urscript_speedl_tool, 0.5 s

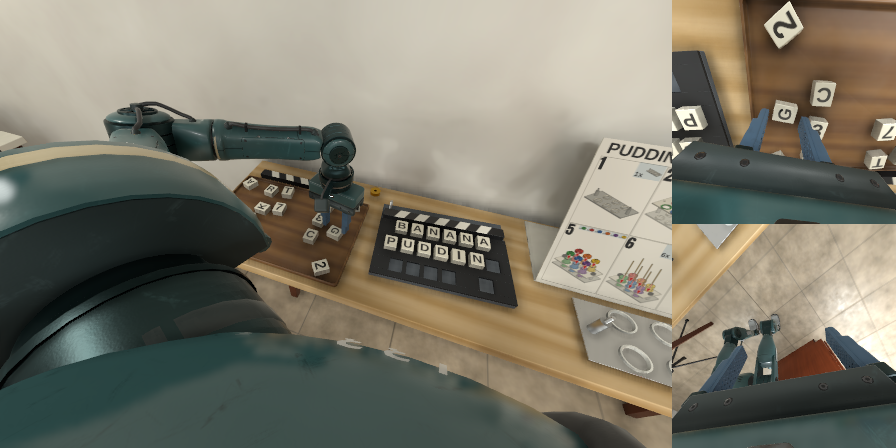R 409 262 -94, 0 100 1, 71 1 -70, 110. L -1 459 425, -1 100 0, -85 -1 52, 42. Base. Head 45 47. Camera 508, 0 73 68, 100 0 0

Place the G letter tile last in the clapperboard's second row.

speedl(in_tool([0.000, 0.000, 0.000, 0.00, 0.00, 0.00]), a=5) # right
rq_move(0) # right
speedl(in_tool([0.000, -0.001, 0.046, 0.00, 0.00, 0.00]), a=5) # left
rq_move(157) # left
set_base([0.000, 0.000, 0.000])
set_head([0.00, 0.00])
